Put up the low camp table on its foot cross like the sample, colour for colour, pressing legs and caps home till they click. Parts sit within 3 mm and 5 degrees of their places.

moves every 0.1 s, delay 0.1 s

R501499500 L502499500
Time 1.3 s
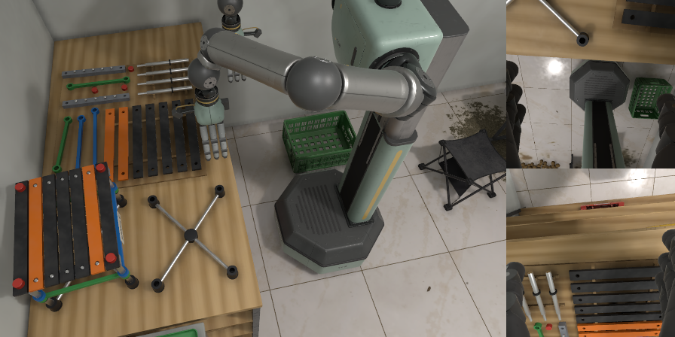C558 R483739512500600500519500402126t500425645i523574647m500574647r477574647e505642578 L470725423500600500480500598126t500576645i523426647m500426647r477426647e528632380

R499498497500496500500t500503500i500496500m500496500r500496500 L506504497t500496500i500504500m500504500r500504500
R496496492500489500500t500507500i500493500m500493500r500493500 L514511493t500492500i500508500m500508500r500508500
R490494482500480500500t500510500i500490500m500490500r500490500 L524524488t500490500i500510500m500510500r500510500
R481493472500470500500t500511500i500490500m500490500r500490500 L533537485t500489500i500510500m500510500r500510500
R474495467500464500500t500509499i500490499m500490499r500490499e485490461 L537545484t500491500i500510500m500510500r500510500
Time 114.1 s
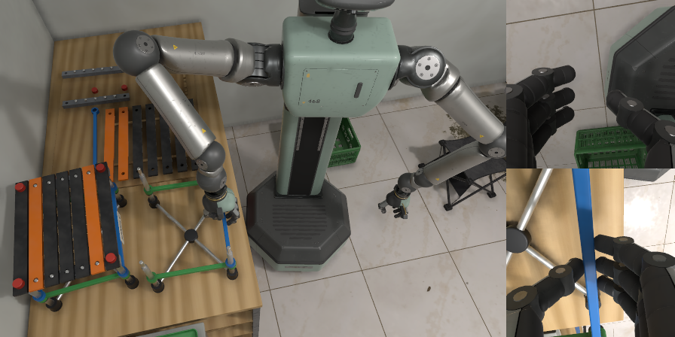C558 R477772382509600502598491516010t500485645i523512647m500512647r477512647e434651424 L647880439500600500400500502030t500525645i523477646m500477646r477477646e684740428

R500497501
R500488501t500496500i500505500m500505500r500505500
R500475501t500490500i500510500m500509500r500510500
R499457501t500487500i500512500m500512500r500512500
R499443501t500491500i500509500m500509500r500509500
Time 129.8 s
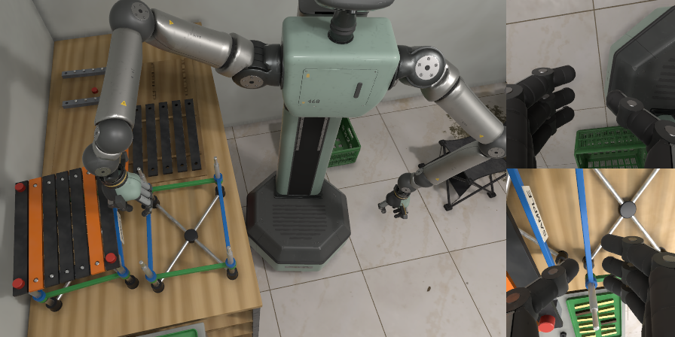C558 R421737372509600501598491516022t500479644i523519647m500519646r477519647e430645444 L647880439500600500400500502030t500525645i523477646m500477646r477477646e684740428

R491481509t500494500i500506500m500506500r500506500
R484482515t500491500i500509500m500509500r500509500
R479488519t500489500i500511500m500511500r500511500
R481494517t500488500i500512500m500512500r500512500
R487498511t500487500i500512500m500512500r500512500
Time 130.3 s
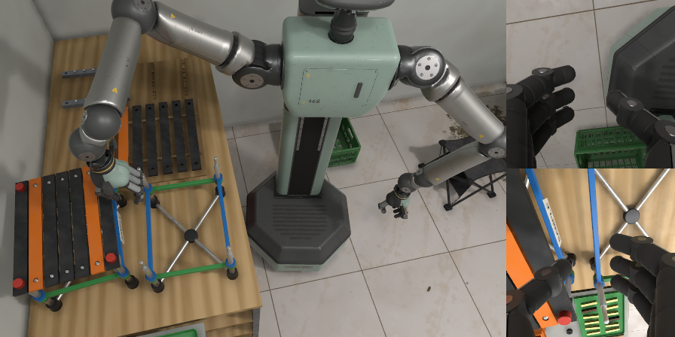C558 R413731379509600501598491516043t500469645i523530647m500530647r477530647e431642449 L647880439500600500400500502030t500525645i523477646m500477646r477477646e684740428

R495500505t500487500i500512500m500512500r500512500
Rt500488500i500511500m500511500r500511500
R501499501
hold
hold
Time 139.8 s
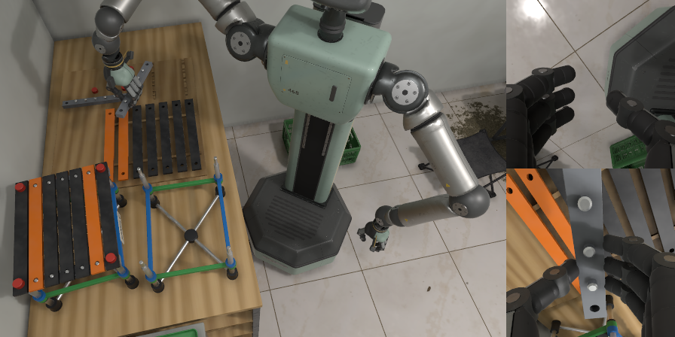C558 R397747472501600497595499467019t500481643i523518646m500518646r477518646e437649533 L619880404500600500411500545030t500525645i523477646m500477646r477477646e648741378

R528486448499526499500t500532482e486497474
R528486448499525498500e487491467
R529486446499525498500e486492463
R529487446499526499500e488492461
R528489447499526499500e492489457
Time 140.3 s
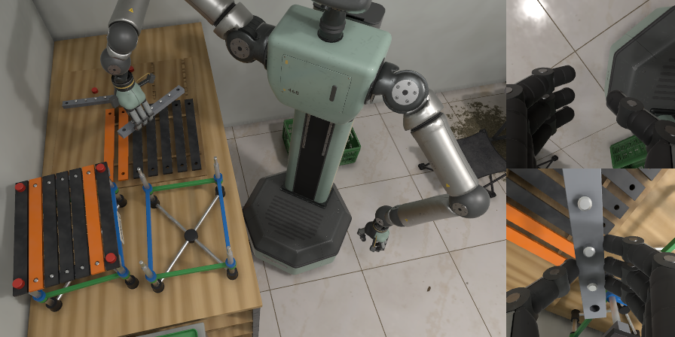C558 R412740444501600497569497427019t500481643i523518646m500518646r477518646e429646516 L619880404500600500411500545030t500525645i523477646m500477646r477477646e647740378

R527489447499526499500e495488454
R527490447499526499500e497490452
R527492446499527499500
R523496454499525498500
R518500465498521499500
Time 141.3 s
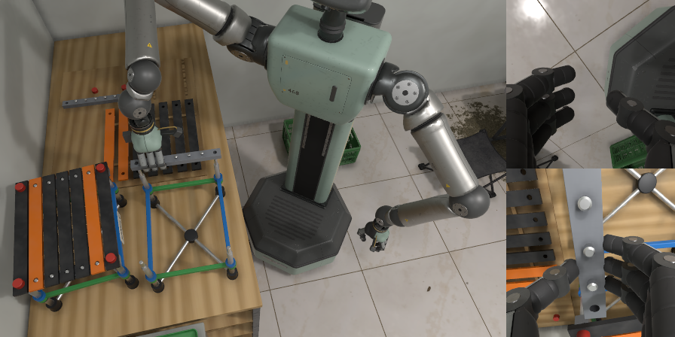C558 R429737410502600496516496401019t500481643i523518646m500518646r477518646e429640484 L619880404500600500411500545030t500525645i523477646m500477646r477477646e647740378

hold
hold
Rt500532483i500480493m500479491r500479491
R499499502
hold
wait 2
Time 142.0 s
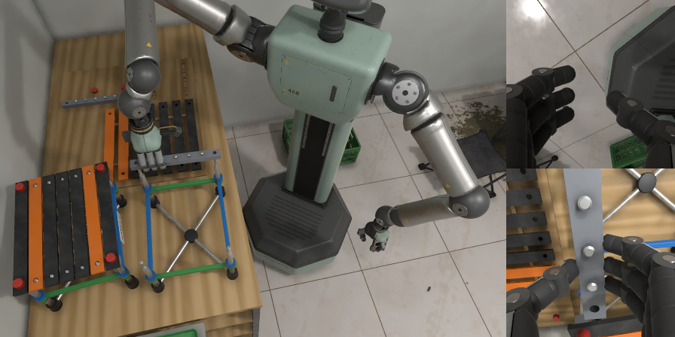C558 R428737410502600496516495401019t500481643i523518646m500518646r477518646e429640485 L619880404500600500411500545030t500525645i523477646m500477646r477477646e647740378

R500503502501500499500
R499505503
R499506502
R500505501500500499500
R501505501t500531483
R501504501
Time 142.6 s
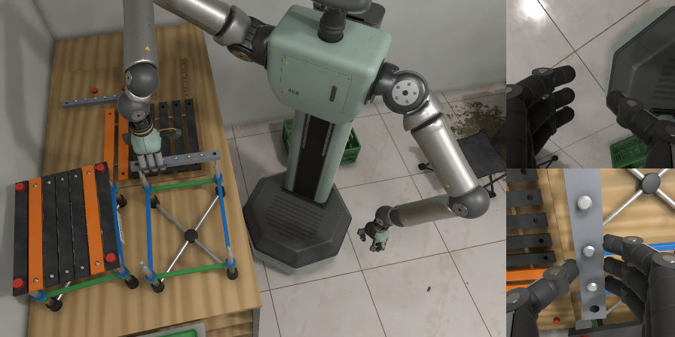C558 R428740410504600497516496401019t500481643i523518646m500518646r477518646e428642484 L619880404500600500411500545030t500525645i523477646m500477646r477477646e647740378

R500506502
R500507502
R501510501
R501512501
R500512501
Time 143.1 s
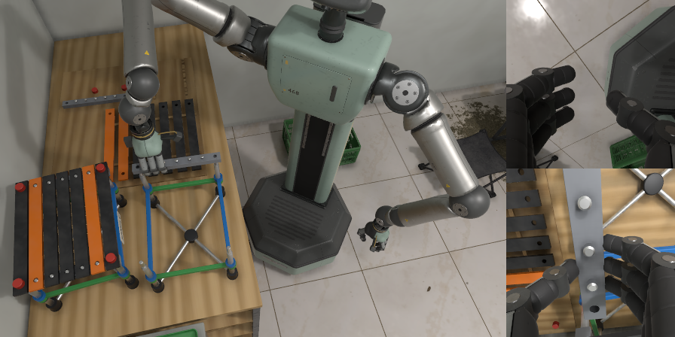C558 R428745410503600497516496401019t500481643i523518646m500518646r477518646e426644482 L619880404500600500411500545030t500525645i523477646m500477646r477477646e647740378

R500511502
R500509502
R500507501
hold
hold
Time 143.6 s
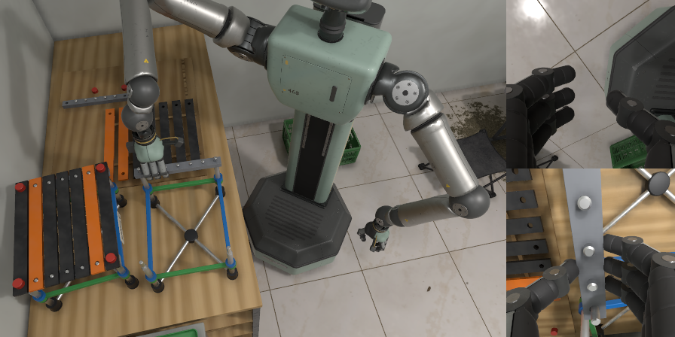C558 R428750410503600497516496401019t500481643i523518646m500518646r477518646e425646481 L619880404500600500411500545030t500525645i523477646m500477646r477477646e647740378

hold
Rt500524489i500485494m500484494r500484494
Rt500509497i500495498m500494498r500495498
Rt500499500i500501500m500501500r500501500
hold
Ri500501500m500501500r500501500
R500498501t500500499
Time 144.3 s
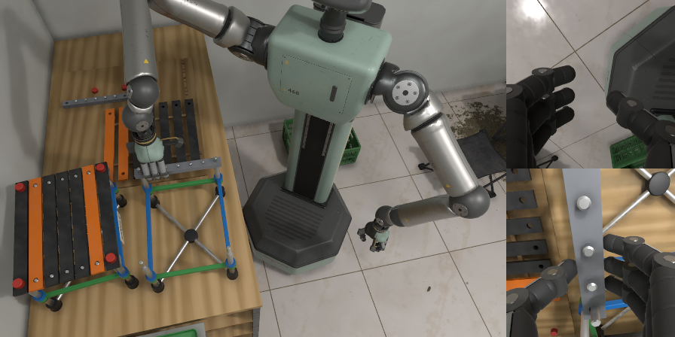C558 R428750410504600497516496401024t500479644i523520647m500520646r477520646e425646481 L619880404500600500411500545030t500525645i523477646m500477646r477477646e647740378

R500488501t500498500i500503500m500503500r500503500
R500475502t500492500i500509500m500508500r500508500
R496460507t500487501i500512500m500511500r500511500
R489455515500500501500t500486501i500513500m500513500r500513500
R476471529t500486501i500512500m500512501r500512501
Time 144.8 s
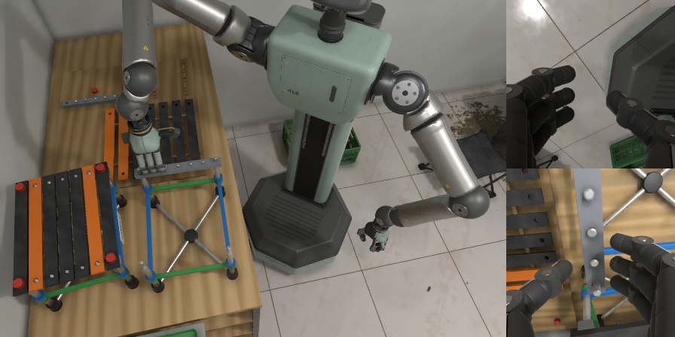C558 R426735413503600496516496401043t500469644i523531647m500530646r477530646e429640488 L619880404500600500411500545030t500525645i523477646m500477646r477477646e647740378

R465494543t500487501i500511500m500512501r500512501
R460510548t500488500i500510500m500511500r500511500
R459515548t500492500i500507500
R461517547e498512529
R462518547501500501500e502507525
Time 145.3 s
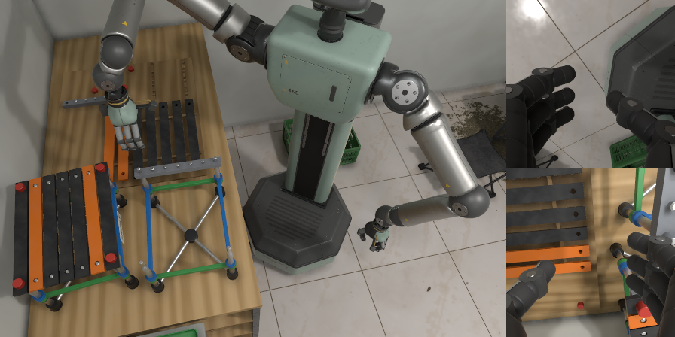C558 R406739437504600496516495401071t500455645i523543647m500544646r477544646e426648509 L619879404500600500411500545030t500525645i523477646m500477646r477477646e647740378

R462518548
R463520548501500501500
R463521547
R463521546
R463522546501500501500
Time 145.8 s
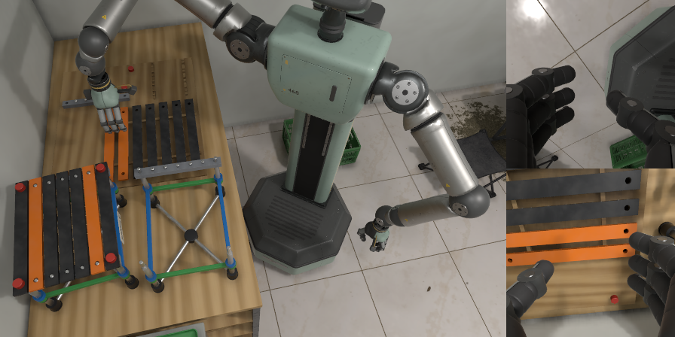C558 R385751462503600496516496401072t500454645i523544647m500545646r477545646e426655521 L619879404500600500411500545030t500525645i523477646m500477646r477477646e647740378

R464522546e499507506
R466522546
R466522547501500501500
R466523546
R466524546
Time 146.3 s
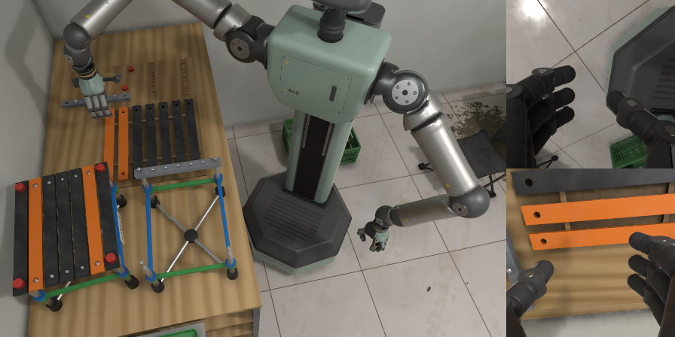C558 R366764487503600497517497401073t500454645i523544647m500545646r477545646e424661524 L619879404500600500411500545030t500525645i523477646m500477646r477477646e648740378

R467525545501500501500
R466525547
R468525546
R470525545501500502500
R476523540
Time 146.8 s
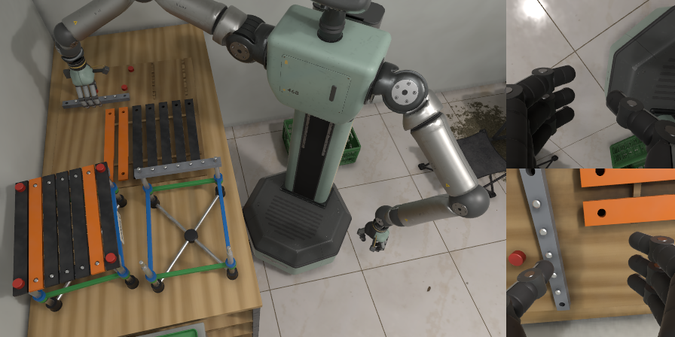C558 R348779512502600498517498401073t500454645i523544647m500545646r477545646e417675520 L619879404500600499411500545030t500525645i523477646m500477646r477477646e648740378

R483518530
R490513520
R496508511
R500503505
hold
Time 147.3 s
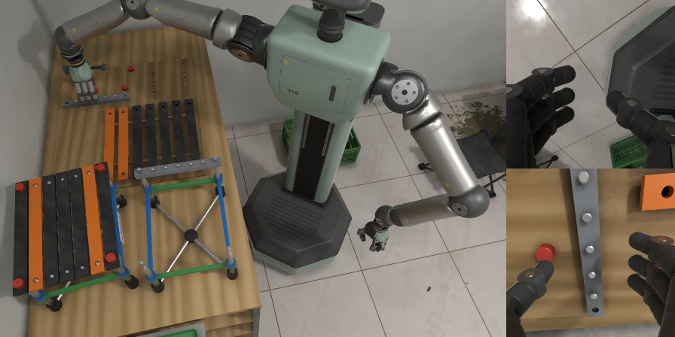C558 R342786522501600499516498401073t500454645i523544647m500545646r477545646e415683517 L619879404500600499411500545030t500525645i523477646m500477646r477477646e648740378

R501499501
hold
hold
R501498500
hold
R502505500t500504500i500497500m500496500r500496500
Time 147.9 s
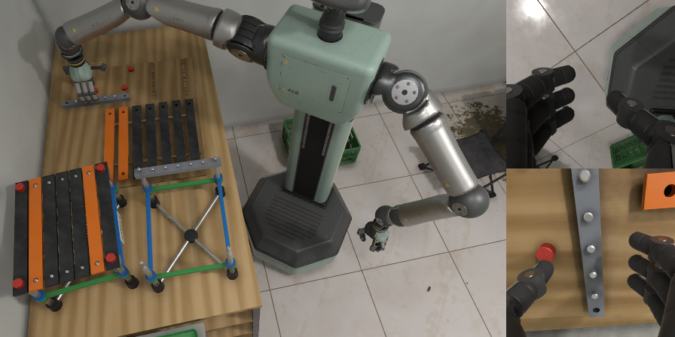C558 R342786522501600499516499401073t500454645i523544647m500545646r477545646e414683517 L619879404500600500411500545030t500525645i523477646m500477646r477477646e648740378

R503517500t500507500i500493500m500493500r500493500
R503523501t500511500i500490500m500490500r500489500
R502519501t500512500i500488500m500488500r500488500
R501513500t500512500i500488500m500488500r500488500
R501507500t500512500i500488500m500488500r500488500
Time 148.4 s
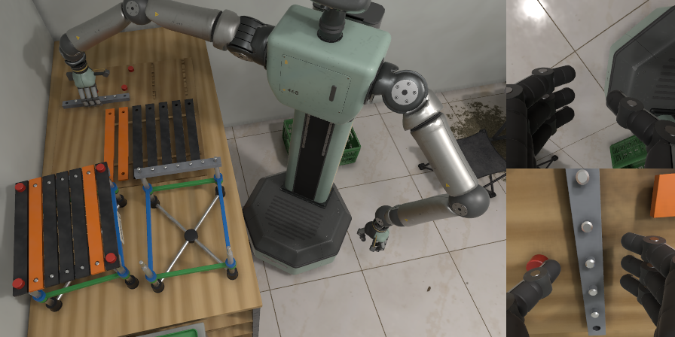C558 R343795523501600499516499401052t500464645i523533647m500534646r477533646e414689516 L619879404500600500411500545030t500525645i523477646m500477646r477477646e648740378

R502503500t500512500i500488500m500488500r500488500
Rt500512500i500488500m500488500r500488500
R502500501t500504499i500498499m500499500r500499500
R501501501t500516495i500491497m500492498r500492498
Rt500527487i500485494m500486495r500486495
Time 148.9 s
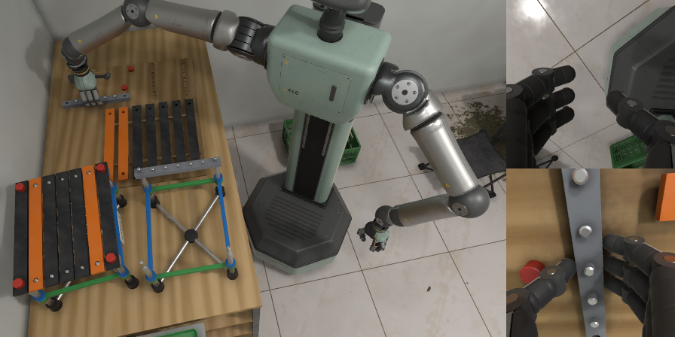C558 R343797522501600499516499401025t500478645i523520647m500521647r477521646e413689516 L619879404500600499411500545030t500525645i523477646m500477646r477477646e648740378

Rt500535480i500479492m500480492r500480492
R502499500
Rt500533481i500479492m500481492r500480492
hold
hold
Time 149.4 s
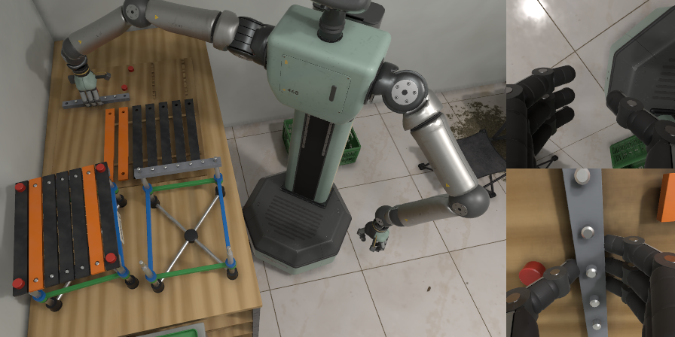C558 R343797522501600499516499401020t500482643i523519646m500519646r477519646e413690516 L619879404500600500411500545030t500525645i523477646m500477646r477477646e648740378

Rt500532482
hold
R503499500
hold
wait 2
R502486500
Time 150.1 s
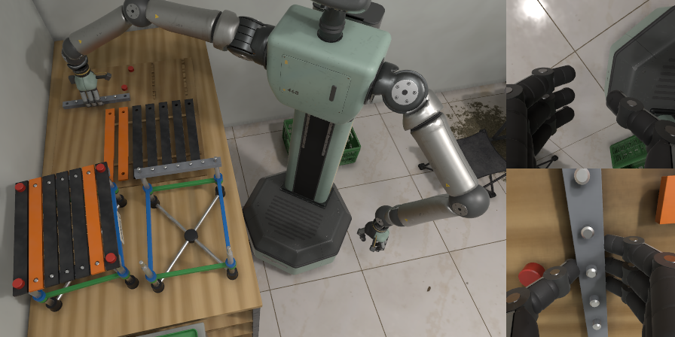C558 R343797522501600499516499401020t500482643i523519646m500519646r477519646e414689516 L619879404500600500411500545030t500525645i523477646m500477646r477477646e648740378

R503473498
R505461487499503501500e506469506
R510456478500506500500
R513455466500507500500
R516462456499507500500
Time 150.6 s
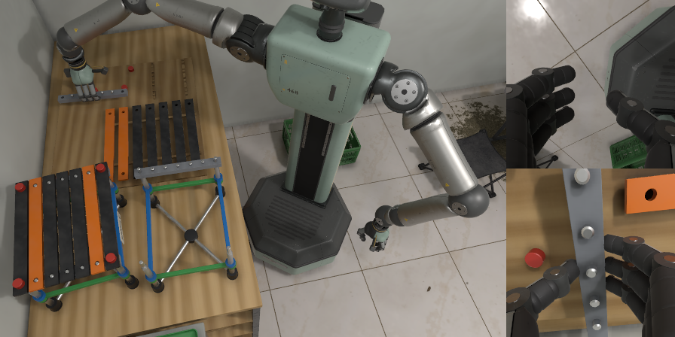C558 R345781515500600498511498401020t500482643i523519646m500519646r477519646e417675519 L619879404500600499411500545030t500525645i523477646m500477646r477477646e647740378

R516464450499507500500
R516465452499506500500
R517462451499506500500
R517462453499506499500
R517461453499505499500
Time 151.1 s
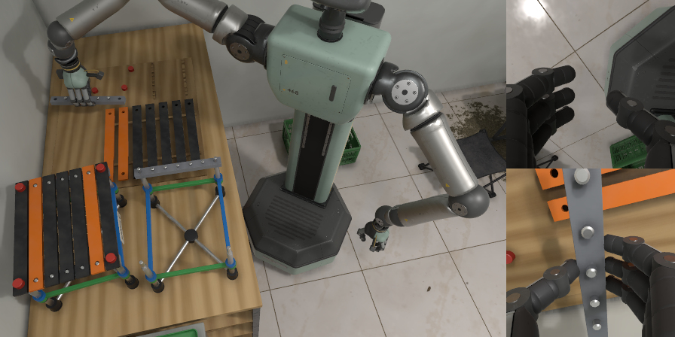C558 R353761489500600497499497400019t500482643i523519646m500519646r477519646e420662516 L619879404500600499411500545030t500525645i523477646m500477646r477477646e647740378

R517462454500504499500
R516462455500504500500e506477477
R517461453499505500500
R518461452499505500500
R517464454499504499500
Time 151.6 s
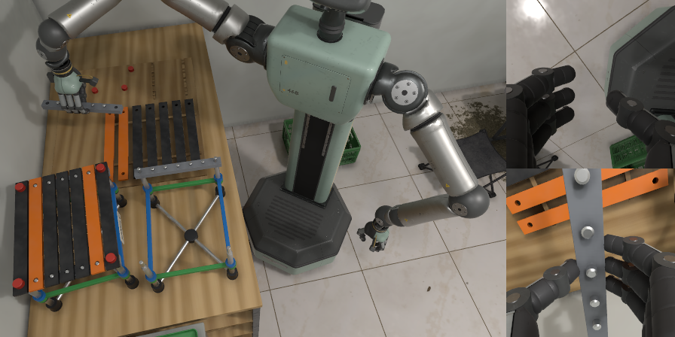C558 R361741463500600497490497401019t500482643i523519646m500519646r477519646e423650505 L619880404500600500411500545030t500525645i523477646m500477646r477477646e648741378

R515472458499503499500
R513481467
R509489477499501500500
R506495486
R503498494
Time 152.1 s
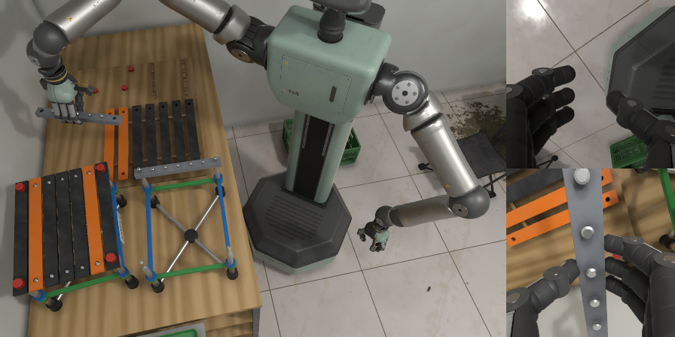C558 R367730445501600497485497401019t500482643i523519646m500519646r477519646e425645495 L619880404500600500411500545030t500525645i523477646m500477646r477477646e648741378

hold
hold
hold
hold
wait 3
Rt500531483m500480492r500479492 B501503502
